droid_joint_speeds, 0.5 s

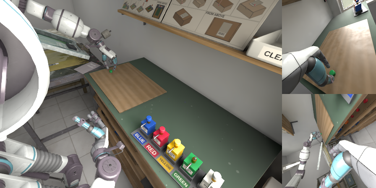R joints -6 44 -32 128 121 -39 37, 223 25 905, -29 82 50, 51 57 -64, 119, tips 21 -14 152, 30 130 154, 6 130 154. L joints 105 85 -116 101 120 -31 -58, 557 503 826, 0 0 -100, -66 75 0, 17, tips 21 -32 154, 23 -84 155, 9 -54 93. Torso joints 495. Base. Camera 171 -463 1395, 45 63 -63, 83 -56 3

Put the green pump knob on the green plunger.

[0.00, 0.00, 0.00, 0.00, 0.00, 0.00, 0.00, 0.00, 0.000, 0.000, 0.000, 0.000, 0.000, 0.000, 0.000, 0.000, 0.000, -0.05, -0.03, 0.01, -0.03, 0.04, 0.04, -0.05, 0.86, 0.000, 0.000, 0.000, 0.000, 0.000, 0.000, 0.000, 0.000, 0.000, 0.000, 0.000, 0.000, 0.000]
